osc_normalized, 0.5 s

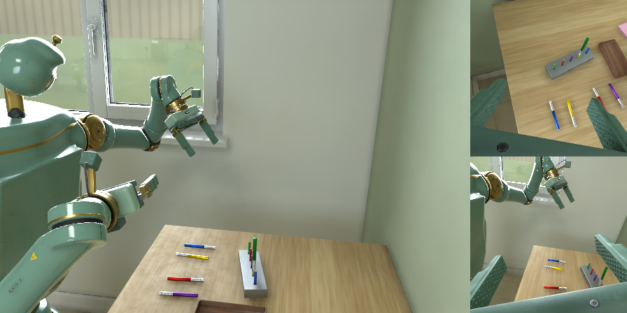R 442 -109 375, -24 96 -13, 90 27 33, 110. L 406 372 327, 66 -11 -75, -29 -95 -11, 100. Camera 872 -768 695, -29 91 -31, 95 31 3

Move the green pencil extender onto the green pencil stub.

[0.000, 0.000, 0.000, 0.000, 0.000, 0.000, -1.00, 0.358, -0.293, -0.395, -0.084, -0.169, 0.040, -0.53]
